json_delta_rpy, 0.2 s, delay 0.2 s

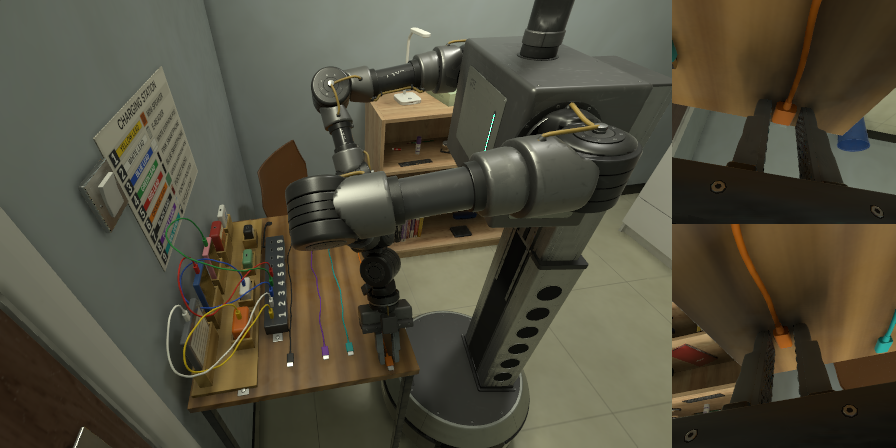R 398 -202 15, 8 -49 -87, 99 16 0, 18. L 323 289 15, -8 49 -87, -99 -15 0, 22. Base. Camera 405 686 728, 4 -77 -63, -100 -2 -4

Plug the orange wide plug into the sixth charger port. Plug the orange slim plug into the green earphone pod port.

{"right": {"position": {"x": 0.5, "y": -0.2, "z": -0.6}, "rotation": {"roll": -0.1, "pitch": -0.1, "yaw": 0.0}, "grip": 0.00}, "left": {"position": {"x": 0.2, "y": -0.2, "z": -0.5}, "rotation": {"roll": 0.1, "pitch": -0.1, "yaw": 0.0}, "grip": 0.00}}
